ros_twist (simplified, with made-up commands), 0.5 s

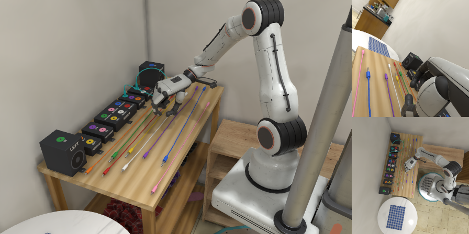R 553 -18 947, 16 35 -92, 32 87 38, 10, tips 25 44 155, 25 89 157, 9 61 105, -14 57 94, -30 55 85. Base. Camera -112 773 1620, 50 -67 -55, -80 -60 1

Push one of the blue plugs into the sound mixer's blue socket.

twist: {linear: {x: -0.146, y: 0.134, z: -0.099}, angular: {x: -0.02, y: 0.83, z: -0.66}}
gripper: {position: 0.010}
thumb: {thumb_x: 0.000, thumb_y: 0.000, thumb_z: 0.000}
index: {index_x: 0.000, index_y: 0.000, index_z: 0.000}
middle: {middle_x: 0.000, middle_y: 0.000, middle_z: 0.000}
ring: {ring_x: 0.000, ring_y: 0.000, ring_z: 0.000}
little: {little_x: 0.000, little_y: 0.000, little_z: 0.000}
cmd_vel: {linear: {x: 0.000, y: 0.000}, angular: {z: 0.000}}
